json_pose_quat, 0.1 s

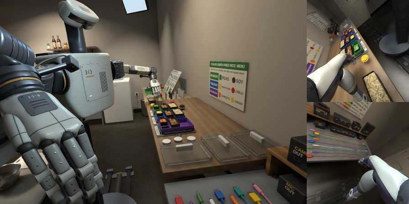R 440 -420 231, 0 0 -100, 98 -18 0, 96, tips 15 -12 123, 21 106 124, 4 106 125, -13 107 122, -28 104 102. L 114 653 85, 2 -2 -100, -55 84 -3, 96, tips 15 21 118, 21 -115 119, 4 -115 120, -13 -116 116, -28 -113 96. Base. Camera 655 -561 400, -40 88 -27, 92 40 -7
{"right": {"position": [0.440, -0.420, 0.231], "rotation": [0.000, 0.767, 0.642, 0.003], "gripper": 0.096, "thumb": [0.015, -0.012, 0.123], "index": [0.021, 0.106, 0.124], "middle": [0.004, 0.106, 0.125], "ring": [-0.013, 0.107, 0.122], "little": [-0.028, 0.104, 0.102]}, "left": {"position": [0.114, 0.653, 0.085], "rotation": [0.006, -0.285, 0.959, -0.012], "gripper": 0.096, "thumb": [0.015, 0.021, 0.118], "index": [0.021, -0.115, 0.119], "middle": [0.004, -0.115, 0.120], "ring": [-0.013, -0.116, 0.116], "little": [-0.028, -0.113, 0.096]}, "base": [0.000, 0.000, 0.000]}

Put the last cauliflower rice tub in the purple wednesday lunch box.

{"left": {"position": [0.082, 0.683, 0.079], "rotation": [0.002, -0.285, 0.959, -0.008], "thumb": [0.015, 0.022, 0.118], "index": [0.022, -0.114, 0.120], "ring": [-0.013, -0.115, 0.116], "little": [-0.028, -0.114, 0.096]}}
